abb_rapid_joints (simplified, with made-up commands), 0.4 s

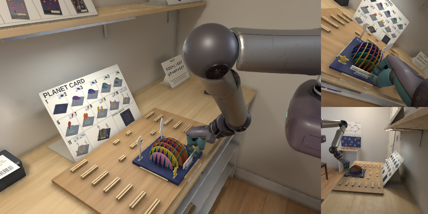R joints -46 87 -31 125 4 -57 56, 417 14 70, 10 0 -99, 99 -12 10, 0, tips 15 39 124, 17 51 126, 6 45 65, -10 42 57, -22 41 52. Torso joints 886. Base. Camera 151 656 632, 48 -74 -48, -84 -55 1
MoveAbsJ [-45.6,87.0,-31.4,124.8,4.3,-57.3,55.5], v10, fine, tool0;
g_MoveTo 0.0;
Set_thumb [14.9,38.9,124.4];
Set_index [16.6,51.3,125.6];
Set_middle [6.4,44.8,64.5];
Set_ring [-10.3,41.7,57.3];
Set_little [-21.5,41.2,52.2];
Set_torso [886.1];
Set_base [0.0,0.0,0.0];

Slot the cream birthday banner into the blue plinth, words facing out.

MoveAbsJ [-45.6,89.0,-30.8,123.6,5.9,-58.2,56.0], v30, fine, tool0;
g_MoveTo 0.2;
Set_thumb [16.0,46.8,121.7];
Set_index [17.6,43.5,123.4];
Set_middle [6.4,44.9,64.6];
Set_ring [-10.0,41.5,57.5];
Set_little [-20.8,40.5,52.7];
Set_base [0.0,-0.1,0.0];
